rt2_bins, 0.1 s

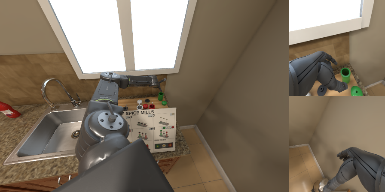R 429 -199 1472, 0 0 -100, 100 0 0, 81, tips 13 -10 103, 18 89 104, 3 90 105, -11 90 102, -24 88 86. L 566 571 1107, 48 -18 -86, -33 -94 1, 39, tips 13 -4 104, 13 -74 106, 6 -37 62, -8 -34 55, -17 -33 50. Base. Head 58 42. Camera 97 73 1618, 39 63 -67, 85 -53 0

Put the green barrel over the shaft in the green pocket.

0 128 128 128 128 128 128 0 128 128 128 128 128 128 128 128 128 128 128 128 128 128 128 136 133 116 129 126 136 131 128 128 128 128 128 128 128 128 128 128 128 128 128 128 128 128 128 128 128 128
